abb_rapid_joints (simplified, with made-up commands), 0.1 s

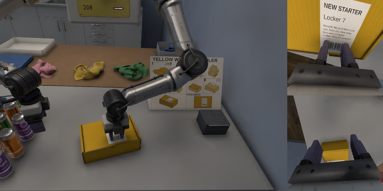R joints 42 53 -75 115 54 -81 -42, 388 -246 179, 0 0 -100, -97 -23 0, 70. L joints 47 19 -90 91 50 -77 88, 399 29 93, -3 -1 -100, -21 98 0, 32. Torso joints 546. Base. Camera 907 42 664, -80 14 -59, 14 99 6
T_ROB_R: MoveAbsJ [42.4,52.7,-75.1,115.2,54.3,-80.6,-41.6], v10, fine, tool0;
T_ROB_R: g_MoveTo 70.4;
T_ROB_L: MoveAbsJ [47.1,19.5,-90.0,90.9,50.4,-77.4,87.7], v10, fine, tool0;
T_ROB_L: g_MoveTo 32.0;
Set_torso [546.0];
Set_base [0.0,0.0,0.0];

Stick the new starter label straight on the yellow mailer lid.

T_ROB_R: MoveAbsJ [42.3,52.7,-75.1,115.3,54.3,-80.6,-41.6], v10, fine, tool0;
T_ROB_L: MoveAbsJ [45.7,19.7,-91.7,94.6,48.1,-78.0,91.9], v150, fine, tool0;
Set_base [-0.1,0.0,0.0];
